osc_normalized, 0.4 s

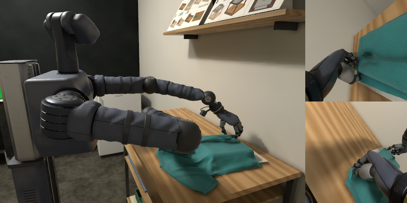R 428 94 833, 2 1 -100, 82 58 2, 0, tips 14 42 125, 21 51 126, 2 50 125, -13 47 122, -27 49 109. L 779 68 873, 27 15 -95, -60 80 -5, 35, tips 15 -22 124, 21 -72 125, 4 -72 125, -13 -73 122, -28 -75 109. Base. Camera 204 -758 1300, 19 95 -26, 98 -20 -1

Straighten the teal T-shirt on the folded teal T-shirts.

[0.000, 0.000, 0.000, 0.000, 0.000, 0.000, 1.00, 0.000, 0.000, 0.000, 0.000, 0.000, 0.000, 0.000, 0.000, 0.000, 0.000, 0.000, 0.000, 0.000, 0.000, 0.000, -0.025, 0.001, -0.014, 0.000, 0.000, 0.000, 0.26, 0.000, 0.000, 0.000, 0.000, 0.000, 0.000, 0.000, 0.000, 0.000, 0.000, 0.000, 0.000, 0.000, 0.000, 0.000, 0.000, 0.000, 0.000]
